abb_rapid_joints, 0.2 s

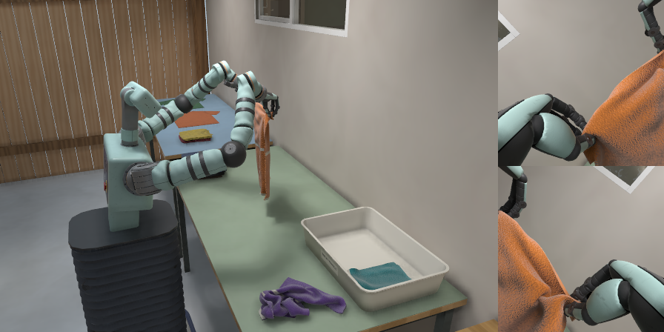R joints 103 44 -33 78 98 -111 74, 607 -97 491, 20 18 -96, 95 20 24, 0, tips 15 30 105, 18 45 106, 3 39 104. L joints 109 49 -47 78 102 -101 75, 608 88 488, 20 -18 -96, -96 17 -23, 0, tips 16 -35 103, 18 -53 104, 3 -42 107. Torso joints 226. Base. Camera -60 -1574 939, 33 86 -38, 93 -37 -3
T_ROB_R: MoveAbsJ [102.7,43.9,-32.9,77.8,98.1,-111.2,73.8], vmax, fine, tool0;
T_ROB_R: g_MoveTo 0.0;
T_ROB_R: Set_thumb [15.2,30.1,105.3];
T_ROB_R: Set_index [18.1,45.1,106.4];
T_ROB_R: Set_middle [3.2,38.5,104.3];
T_ROB_L: MoveAbsJ [108.9,48.8,-47.0,77.6,102.1,-101.1,74.9], vmax, fine, tool0;
T_ROB_L: g_MoveTo 0.0;
T_ROB_L: Set_thumb [15.9,-35.1,102.8];
T_ROB_L: Set_index [17.5,-53.0,104.0];
T_ROB_L: Set_middle [3.0,-42.0,107.1];
Set_torso [226.3];
Set_base [0.0,0.0,0.0];

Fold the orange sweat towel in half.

T_ROB_R: MoveAbsJ [102.5,44.0,-32.8,78.0,98.2,-111.2,73.8], vmax, fine, tool0;
T_ROB_R: Set_thumb [16.9,63.5,88.3];
T_ROB_R: Set_index [15.0,19.4,93.2];
T_ROB_R: Set_middle [4.4,30.6,99.5];
T_ROB_L: MoveAbsJ [109.0,48.7,-47.1,77.5,102.1,-101.2,75.0], vmax, fine, tool0;
T_ROB_L: Set_thumb [17.0,-58.6,90.1];
T_ROB_L: Set_index [16.8,-41.0,99.8];
T_ROB_L: Set_middle [4.4,-27.4,98.4];
Set_base [0.0,0.1,0.0];
